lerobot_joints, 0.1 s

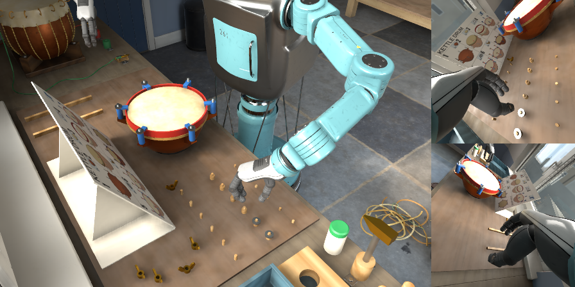R joints 69 71 -34 107 99 -80 -21, 499 -330 212, 0 0 -100, 62 79 0, 60, tips 15 9 124, 21 84 125, 4 84 125. L joints 90 67 -77 67 118 -67 -62, 575 445 103, 1 -1 -100, -59 81 -1, 29, tips 14 -25 125, 24 -68 125, 6 -69 126. Torso joints 188. Base. Camera 1046 800 790, -52 -53 -67, -71 71 -1
{"right_j1.pos": 68.5, "right_j2.pos": 71.5, "right_j3.pos": -33.9, "right_j4.pos": 107.2, "right_j5.pos": 99.2, "right_j6.pos": -79.7, "right_j7.pos": -20.5, "right_grip.pos": 62, "right_thumb_x.pos": 15.3, "right_thumb_y.pos": 9.3, "right_thumb_z.pos": 124.0, "right_index_x.pos": 21.5, "right_index_y.pos": 83.8, "right_index_z.pos": 125.0, "right_middle_x.pos": 4.2, "right_middle_y.pos": 84.4, "right_middle_z.pos": 125.3, "left_j1.pos": 89.7, "left_j2.pos": 66.9, "left_j3.pos": -77.2, "left_j4.pos": 66.5, "left_j5.pos": 117.8, "left_j6.pos": -67.4, "left_j7.pos": -62.1, "left_grip.pos": 30, "left_thumb_x.pos": 14.4, "left_thumb_y.pos": -24.8, "left_thumb_z.pos": 124.8, "left_index_x.pos": 23.9, "left_index_y.pos": -68.2, "left_index_z.pos": 125.4, "left_middle_x.pos": 6.4, "left_middle_y.pos": -68.6, "left_middle_z.pos": 125.8, "t1.pos": 188.4, "forward.pos": 0.0, "left.pos": 0.0, "turn_left.pos": 0.0}

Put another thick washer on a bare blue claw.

{"right_j1.pos": 68.5, "right_j2.pos": 71.5, "right_j3.pos": -33.9, "right_j4.pos": 107.2, "right_j5.pos": 99.2, "right_j6.pos": -79.6, "right_j7.pos": -20.6, "right_grip.pos": 62, "right_thumb_x.pos": 15.4, "right_thumb_y.pos": 9.0, "right_thumb_z.pos": 124.0, "right_index_x.pos": 21.3, "right_index_y.pos": 83.0, "right_index_z.pos": 125.4, "right_middle_x.pos": 4.2, "right_middle_y.pos": 84.6, "right_middle_z.pos": 125.4, "left_j1.pos": 86.3, "left_j2.pos": 64.7, "left_j3.pos": -76.5, "left_j4.pos": 60.0, "left_j5.pos": 119.3, "left_j6.pos": -67.4, "left_j7.pos": -69.0, "left_grip.pos": 30, "left_thumb_x.pos": 14.6, "left_thumb_y.pos": -24.6, "left_thumb_z.pos": 124.8, "left_index_x.pos": 23.8, "left_index_y.pos": -68.2, "left_index_z.pos": 125.4, "left_middle_x.pos": 6.3, "left_middle_y.pos": -68.7, "left_middle_z.pos": 125.8, "t1.pos": 188.4, "forward.pos": -0.1, "left.pos": -0.1, "turn_left.pos": 0.0}
